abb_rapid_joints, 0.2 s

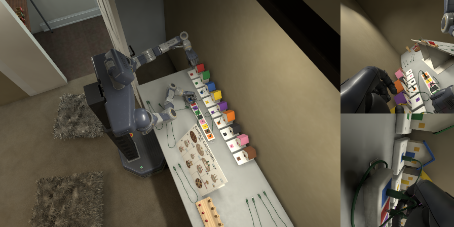R joints -32 46 -58 34 -23 -87 44, 537 12 46, 20 -82 -54, 97 24 1, 1, tips 17 34 106, 19 56 108, 7 44 63, -10 42 56, -22 41 51. L joints 34 66 -45 43 108 -98 -84, 579 187 283, 0 -50 -87, -1 87 -50, 12, tips 18 -28 106, 18 -65 107, 7 -44 75, -10 -41 66, -21 -39 59. Torso joints 617. Base. Camera 79 -742 1607, 14 43 -89, 93 -37 -3
T_ROB_R: MoveAbsJ [-31.9,45.8,-58.1,34.3,-23.3,-87.0,43.6], vmax, fine, tool0;
T_ROB_R: g_MoveTo 0.6;
T_ROB_R: Set_thumb [16.9,34.4,106.0];
T_ROB_R: Set_index [18.5,55.9,107.9];
T_ROB_R: Set_middle [6.5,44.1,62.7];
T_ROB_R: Set_ring [-9.7,42.0,56.1];
T_ROB_R: Set_little [-21.6,40.9,51.2];
T_ROB_L: MoveAbsJ [34.2,66.3,-44.8,42.5,108.4,-97.6,-84.2], vmax, fine, tool0;
T_ROB_L: g_MoveTo 11.7;
T_ROB_L: Set_thumb [17.6,-28.0,106.3];
T_ROB_L: Set_index [17.6,-65.4,107.4];
T_ROB_L: Set_middle [6.5,-44.0,74.7];
T_ROB_L: Set_ring [-10.3,-40.6,66.0];
T_ROB_L: Set_little [-21.3,-39.5,59.3];
Set_torso [617.2];
Set_base [0.0,0.0,0.0];

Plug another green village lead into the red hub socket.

T_ROB_R: MoveAbsJ [-28.2,43.7,-57.9,40.3,-23.8,-86.3,44.9], vmax, fine, tool0;
T_ROB_R: g_MoveTo 0.0;
T_ROB_R: Set_thumb [18.2,40.9,102.8];
T_ROB_R: Set_index [19.5,48.0,103.8];
T_ROB_R: Set_ring [-9.7,42.2,55.7];
T_ROB_R: Set_little [-21.2,40.9,51.3];
T_ROB_L: MoveAbsJ [34.2,66.4,-44.8,42.5,108.4,-97.6,-84.2], vmax, fine, tool0;
T_ROB_L: g_MoveTo 12.2;
T_ROB_L: Set_thumb [17.6,-27.1,106.2];
T_ROB_L: Set_index [17.6,-65.2,107.4];
T_ROB_L: Set_middle [6.5,-43.5,74.2];
T_ROB_L: Set_ring [-10.7,-40.2,66.2];
T_ROB_L: Set_little [-21.6,-39.4,59.6];
Set_base [0.0,-0.1,0.0];
